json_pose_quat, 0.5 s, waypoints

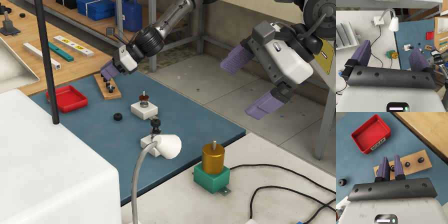R 665 -242 864, 81 7 -58, 9 -100 0, 14. L 377 408 1152, 68 -7 -73, 27 -90 34, 94. Base. Camera 540 1034 1490, -5 -85 -52, -100 5 1
{"right": {"position": [0.665, -0.242, 0.864], "rotation": [0.019, -0.887, -0.041, -0.460], "gripper": 0.014}, "left": {"position": [0.377, 0.408, 1.152], "rotation": [0.114, 0.910, 0.191, 0.350], "gripper": 0.094}, "base": [0.000, 0.000, 0.000]}

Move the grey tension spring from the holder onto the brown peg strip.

{"right": {"position": [0.666, -0.242, 0.854], "rotation": [0.017, -0.887, -0.037, -0.460], "gripper": 0.032}}
